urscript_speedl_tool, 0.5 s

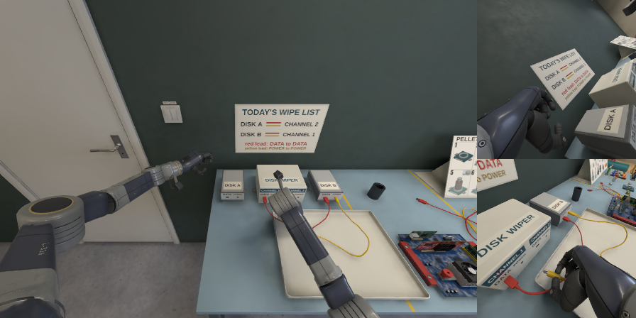R 178 609 447, -28 88 38, 95 21 21, 0, tips 17 35 106, 19 55 108, 7 45 62, -10 43 56, -22 42 51. L -132 509 614, 53 71 47, -53 71 -47, 15, tips 17 -25 106, 17 -69 107, 6 -43 75, -10 -40 66, -21 -39 60. Base. Head 0 37. Camera 682, 0 61 79, 100 0 0

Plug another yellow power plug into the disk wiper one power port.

speedl(in_tool([0.015, 0.005, 0.088, -0.09, 0.07, 0.40]), a=5) # right
rq_move(255) # right
set_thumb([0.000, 0.000, 0.000]) # right
set_index([0.000, 0.000, 0.000]) # right
set_middle([0.000, 0.000, 0.000]) # right
set_ring([0.000, 0.000, 0.000]) # right
set_little([0.000, 0.000, 0.000]) # right
speedl(in_tool([-0.001, 0.000, 0.000, 0.00, 0.00, 0.00]), a=5) # left
rq_move(213) # left
set_thumb([0.000, 0.000, 0.000]) # left
set_index([0.000, 0.000, 0.000]) # left
set_middle([0.000, 0.000, 0.000]) # left
set_ring([0.000, 0.000, 0.000]) # left
set_little([0.000, 0.000, 0.000]) # left
set_base([0.000, 0.000, 0.000])
set_head([0.00, 0.00])
